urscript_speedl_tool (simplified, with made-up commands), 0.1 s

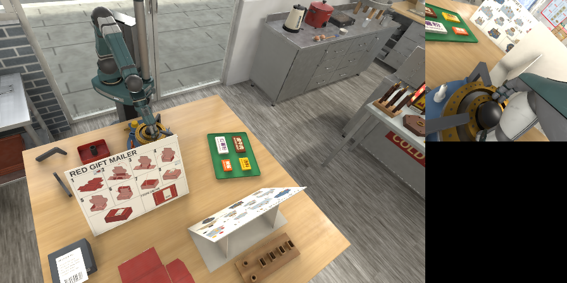R -190 887 792, 1 100 5, 52 4 -86, 64, tips 15 8 124, 24 86 125, 7 88 125. Base. Camera 1007, 10 76 64, 99 -13 0

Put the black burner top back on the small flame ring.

speedl(in_tool([-0.002, -0.003, -0.069, 0.00, 0.00, 0.00]), a=5)
rq_move(90)
set_thumb([0.000, 0.000, 0.000])
set_index([0.005, 0.009, -0.001])
set_middle([0.000, -0.010, 0.000])
set_base([0.000, 0.000, 0.00])
